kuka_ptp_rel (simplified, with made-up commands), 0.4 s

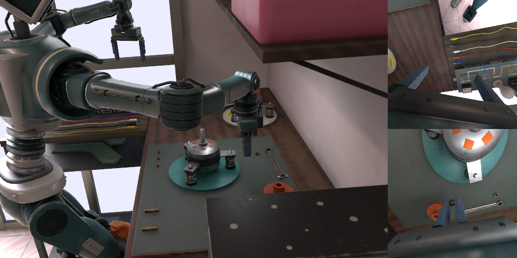R joints 90 78 -98 97 -92 81 -119, 424 -454 919, 1 -2 -100, 67 74 -1, 13. L joints 102 43 -86 96 -80 102 -100, 474 204 1082, 0 0 -100, -45 89 0, 110. Torso joints 399. Base. Camera -297 -1071 1455, 58 69 -44, 74 -67 -6

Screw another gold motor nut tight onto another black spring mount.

R: PTP_REL {A1 2.18, A2 -5.22, A3 -1.00, A4 5.78, A5 0.15, A6 1.06, A7 -3.36}
R: GRIP(7.7)
